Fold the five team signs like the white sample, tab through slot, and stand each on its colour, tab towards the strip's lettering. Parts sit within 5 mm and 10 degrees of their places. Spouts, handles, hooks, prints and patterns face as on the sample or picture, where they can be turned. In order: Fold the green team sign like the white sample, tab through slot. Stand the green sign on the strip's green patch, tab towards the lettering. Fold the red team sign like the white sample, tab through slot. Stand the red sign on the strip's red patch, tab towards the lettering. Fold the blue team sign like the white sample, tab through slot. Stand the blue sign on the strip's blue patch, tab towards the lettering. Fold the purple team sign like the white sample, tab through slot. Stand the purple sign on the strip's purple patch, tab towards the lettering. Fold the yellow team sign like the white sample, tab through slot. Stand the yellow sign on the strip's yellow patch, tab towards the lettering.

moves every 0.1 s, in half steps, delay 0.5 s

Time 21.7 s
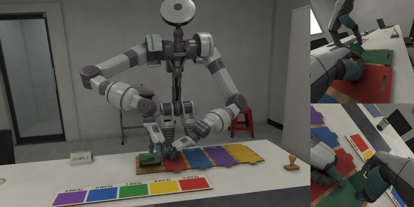C512 R494622496482598513541519411056t521519653i530594654m506597654e402525567 L517646518457590506566527570000t544404617i540364650m507450581e642590607

R483498551477516488500
R487500546480510491500i500501499
R493508540483504494500 Li496509502
R496514532486500497500
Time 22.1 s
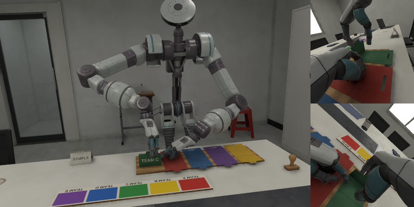C512 R490621506494600500521501402057t521519653i530595655m506597654e393524579 L517646517457590506566527570000t544404617i540364650m507450581e642590607

R497520522489500501500 Li497508503
R497522516489500501500 Li496510503
R498522512492500499500
R498522512494500500500e502508501 Li496509503
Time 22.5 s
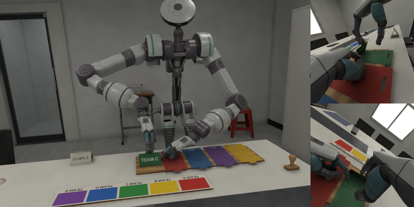C512 R487620516502599484510484402057t521519653i530596655m506597654e387523591 L517645517457590506566527570000t544404617i539365650m507450581e642590607

R499520510496500499500
R497518508496500499500m500498500
R497520509496500499500
R499520516496502501500i500500501 Li497509503
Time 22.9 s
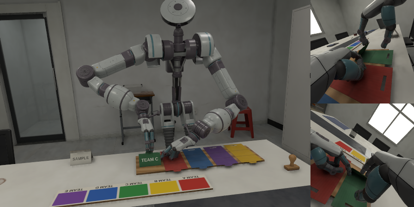C512 R487623520502597475510475404058t521519653i530597654m506598654e386525594 L517646518457590506566527570000t544404617i540365650m507450581e642590607

R501518530499506502500
R504514539502512501500
R509520537506516500500
R513524525510518501500
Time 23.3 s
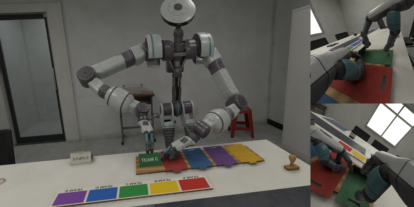C512 R487627522503596471509471405058t521519653i530597654m506597654e387527595 L517646517457590506566527570000t544404617i540364649m507450581e642590607

R513522511510514501500 Li496508504
R511514499508508501500
R503508497
Li496507503
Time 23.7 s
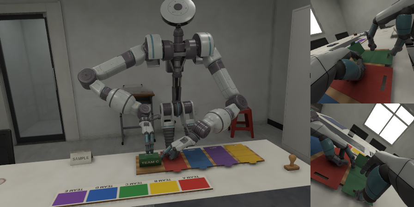C512 R487630529501596471504471404057t521519653i530597655m506597654e387530597 L517646517457590506566527570000t544404617i540364649m507450581e642590607

Li496509503
hold
hold
Li496509502
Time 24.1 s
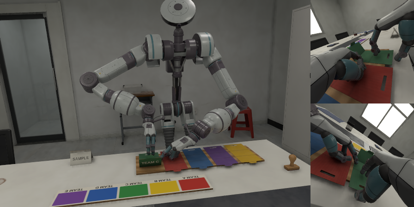C512 R489634531499597476496476403057t521519653i530597655m506597654e390536595 L517645517457590506566527570000t544404617i540364650m507450581e642590607

R501502498 Li496508502
R499502496 Li496506502
Li496507502
hold
R500502500
hold
R499504497503502499500 L501514503
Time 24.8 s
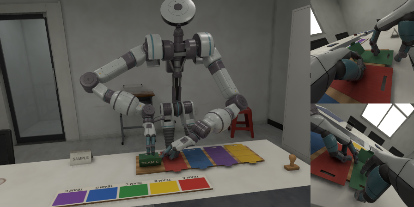C512 R489634531499597477496477403057t521519653i530597655m506597654e391536595 L517646517457590506566527570000t544404617i540364650m507450581e642590607

R499508491506502500500 L501514504
R500512487 L500514506
R500510487
R498506493492500499500
R499502497477500501500e505516504 Li497509504
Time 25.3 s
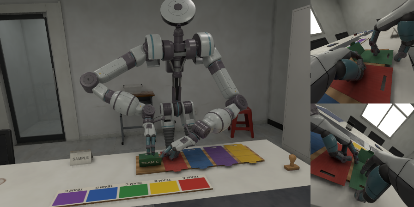C512 R489634531499597477496477403057t521519653i530597655m506597654e391536595 L517646517457590506566527570000t544404617i540364649m507450581e642590607

R499500502466500501500 Li498510504
R501500504461500502500t501503500
R500498506461500502500 Li498511504
R500494506463500502500t501504500 Li498512504
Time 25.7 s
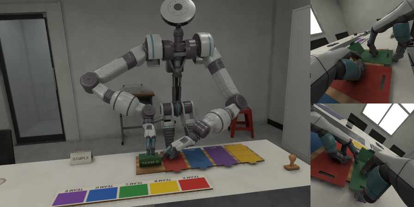C512 R489635529499598480495480402059t521517653i530597655m506597654e391537594 L517646518457590506566527570000t544404617i539362649m507450581e642590607

R501486503472500501500
R501476496483502501500t501504500 Li498512504
R502466488496502501500t502505500
R501462479504500501500m500501500
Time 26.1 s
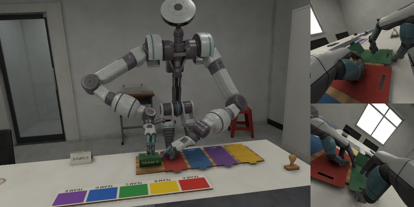C512 R489633530498591459495459409060t521517653i530597655m506597654e392540596 L517646518457590506566527570000t544404617i539362649m507450581e642591608

R501460471509500499500t502506500 Li498512504
R502464463513500498500t501505500
R503466459517500499500e493464477
R501474458522500499500
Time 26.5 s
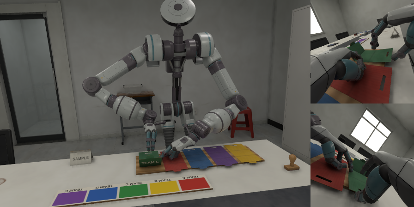C512 R489629530497584446495446416060t521516653i530597655m506597654e393544598 L517646518457590506566527571000t544404617i540363649m507450581e642591608

R498480455525498500500
R490490454528496499500t500500499 L499514502
R479488449526494498500
R470488444520490498500t499499500
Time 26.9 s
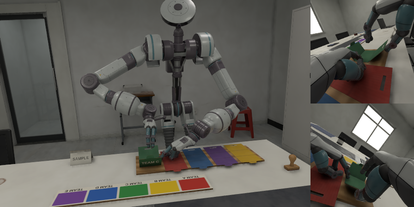C512 R490621525497588453495453412056t522521653i530597655m506598654e391538597 L517646518457590506565527571000t544404617i540364650m507450581e642591608

R466490438515488499500 L499514502
R462496437511488499500t499499500
R467500436508488501500 Li497511503
R471508442508490501500
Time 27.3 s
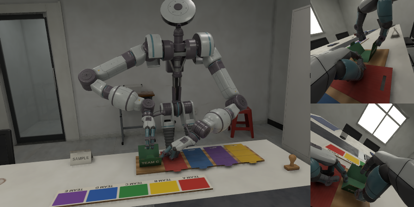C512 R489618516498595470497470405056t522521653i530597655m506598654e390531592 L517646518457590506566527571000t544404617i541364650m507450581e641590607

R479514449515494501500 Li496511503
R488520454525496502500 L501514503
R496520461531498502500e522498453
R501520471535500503500
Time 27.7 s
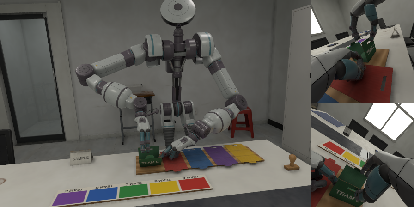C512 R482617504501598480505480402058t522519653i530597655m506598654e387523591 L517646518457590506566527570000t544404617i541364650m507450581e641590607

R500516481537500504500 Li497510504
R501512490537500504500t499500501
R504508501530492504500
R509504511518476504500
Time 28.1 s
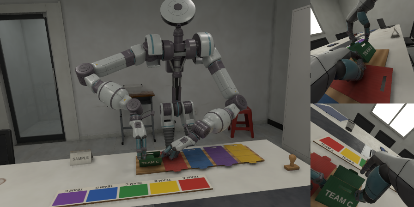C512 R478620494500600494509494401058t522519653i530597655m506598654e388521587 L517646518457590506566527570000t544404617i540365650m507450581e641590607

R510498520508464503500t500501500 Li496510503
R510494527500460500500
R511496531497462497500
R511498531493462496500
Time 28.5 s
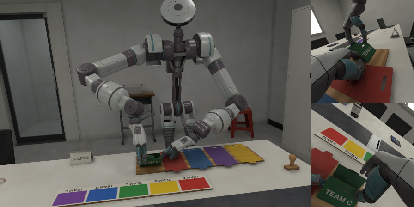C512 R478623492498598519510519402059t521518653i530597655m506598654e394521577 L517646517457590506566527570000t544404617i540364650m507450581e642590607

R509500528491460495500 Li496509503
R508500526492460493500
R508500522492462493500i500500499
R509500518494462492500e491484508
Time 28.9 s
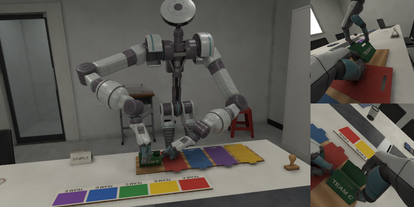C512 R480622497491597522533524409058t521519654i530597655m506598654e394520576 L517646517457590506566527570000t544404617i540364650m507450581e642590607

R509502516494462492500e495484503 Li497509503
R507504511494462492500
R506504506496470494500
hold
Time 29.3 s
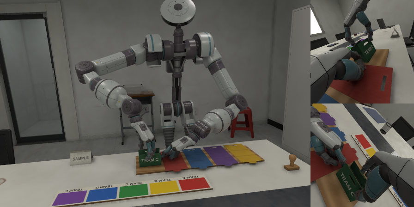C512 R482622503489599513559517421058t521519654i530597655m506598654e391518580 L517646518457590506566527570000t544404617i540364650m507450581e642590607

R500502500501496498500
Rt501500499
hold
hold
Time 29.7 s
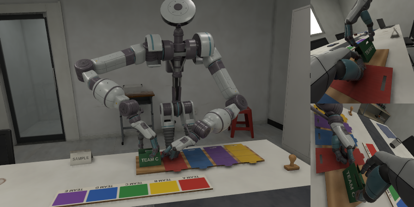C512 R484622506492599505579510440058t521519654i530597654m506598654e389515581 L517646517457590506566527570000t544404617i540364650m507450581e642590607

Li497508503
Ri499500501
R500504500t499500501
R502510501500498500500
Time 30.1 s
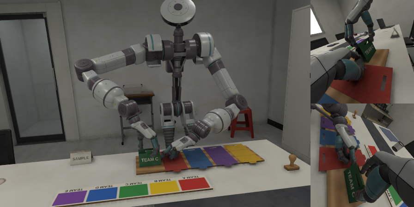C512 R484622506492600505581509443058t521519653i530597654m506598654e389515581 L517646518457590506566527570000t544404617i540364650m507450581e642590607

R500514500
R501516498 Li496509503
R499514496i501500500
R500512494t500501499 L497512501
R498512493i501500499 L497510501
R498512493 L497508501
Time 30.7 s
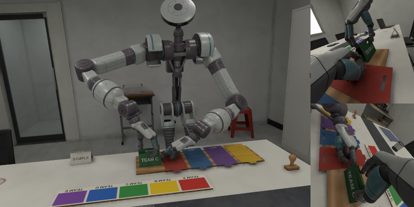C512 R485623506492600505582509443059t521518653i529597655m506598654e390515581 L517646518457590506566527570000t544404617i540364650m507450581e642590607

R500512494 L499508502
R500512494 L499506502
R501512496 Li498507502
R501510498i500499500 L500506500
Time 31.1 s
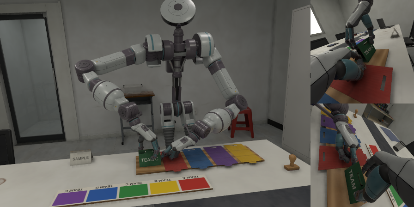C512 R485625506492600505582509443059t521519654i530597655m506598654e390516580 L517646518457590506566527570000t544404617i540364650m507450581e642590607

R501508498
Rt499501501 L501506503i499506501
L501506503i499505501
Ri500499501
